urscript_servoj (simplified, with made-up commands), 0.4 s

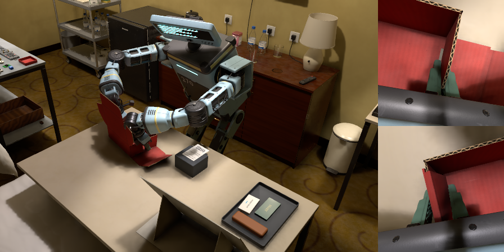R joints 116 23 -108 80 -68 86 -123, 482 -130 25, -40 0 -92, 7 100 -4, 26. L joints 110 16 -98 68 104 -92 49, 513 95 18, -38 1 -92, 4 100 -1, 3. Torso joints 395. Base. Camera 1335 1269 1109, -57 -60 -56, -74 67 3
right: servoj([2.0287, 0.4031, -1.8794, 1.3937, -1.1942, 1.5000, -2.1396])
right: rq_move(194)
left: servoj([1.9125, 0.2748, -1.7087, 1.1818, 1.8168, -1.6091, 0.8561])
left: rq_move(248)
set_torso([0.395])
set_base([0.000, 0.000, 0.0000])

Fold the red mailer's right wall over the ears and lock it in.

right: servoj([2.0049, 0.3471, -1.9160, 1.3109, -1.1922, 1.5659, -2.1477])
right: rq_move(195)
left: servoj([1.9153, 0.2697, -1.6978, 1.1637, 1.8387, -1.6404, 0.8472])
left: rq_move(221)
set_torso([0.394])
set_base([0.000, 0.000, 0.0002])
